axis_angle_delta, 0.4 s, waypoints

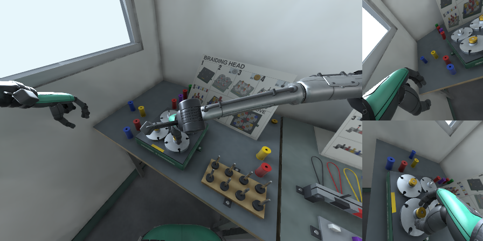R 444 25 90, -1 -1 -100, 95 31 -1, 34, tips 15 22 124, 24 71 125, 6 72 125, -10 42 63, -22 40 58. L 467 388 157, 0 0 -100, -96 26 0, 38, tips 15 -20 124, 24 -73 125, 6 -73 126, -10 -40 66, -21 -39 60. Base. Head 1 36. Camera 155 2 470, 71 1 -71, 2 -100 0

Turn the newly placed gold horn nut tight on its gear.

right position: 0.0 -0.1 0.0; rotation: 0.01 0.01 1.00 41.2; gripper: 3.4; thumb: -0.1 0.0 0.0; index: 0.0 0.0 0.0; middle: 0.0 0.0 0.0; ring: 0.0 0.0 0.2; little: 0.0 0.0 0.2
left position: 0.0 0.0 0.0; gripper: 3.8; thumb: 0.0 0.0 0.0; middle: 0.0 0.0 0.0; little: 0.0 0.0 0.0
base: 0.0 0.0 0.0
head: 0.2 0.0
